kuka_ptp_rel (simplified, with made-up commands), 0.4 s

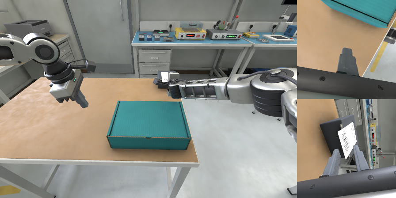R joints 85 14 -120 60 13 -41 20, 732 -122 96, 93 -2 -37, 37 -1 93, 30. L joints 117 53 -120 105 103 -68 -37, 465 233 165, 13 -12 -98, -99 -11 -12, 0. Torso joints 391. Base. Head 0 40. Camera 125 0 473, 77 0 -64, 0 -100 0

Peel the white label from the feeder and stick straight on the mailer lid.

R: PTP_REL {A1 -1.68, A2 -0.53, A3 0.36, A4 -1.71, A5 -3.40, A6 0.14, A7 2.20}
